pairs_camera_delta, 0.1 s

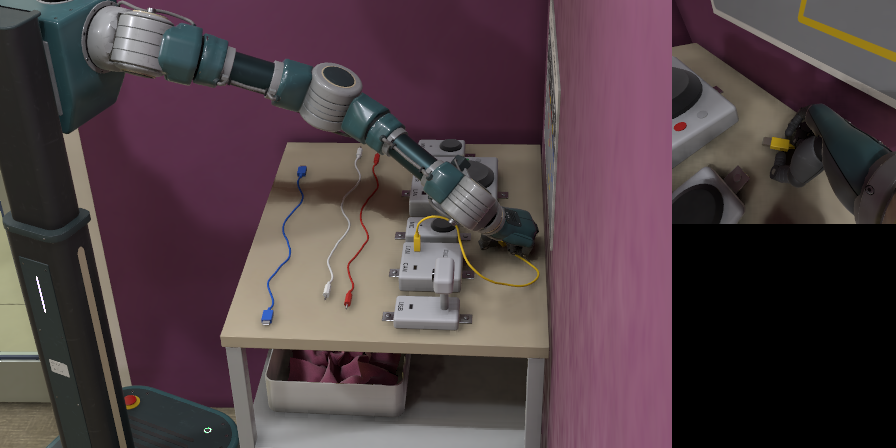R 317 40 2102, -4 54 84, 97 -17 15, 16, tips 18 25 106, 17 69 107, 6 43 74, -10 40 66, -22 39 60. Base. Camera 1981, -6 -84 -54

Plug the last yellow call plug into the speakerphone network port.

position x=+0 y=+1 z=+2 rotation rx=-0.1 ry=-0.1 rz=+0.2 grip=+1 thumb thumb_x=+0 thumb_y=+0 thumb_z=+0 index index_x=+0 index_y=+1 index_z=+0 middle middle_x=+0 middle_y=+0 middle_z=+0 ring ring_x=+0 ring_y=+0 ring_z=+0 little little_x=+1 little_y=-1 little_z=-1 | base forward=+0 left=+0 turn_left=+0.0
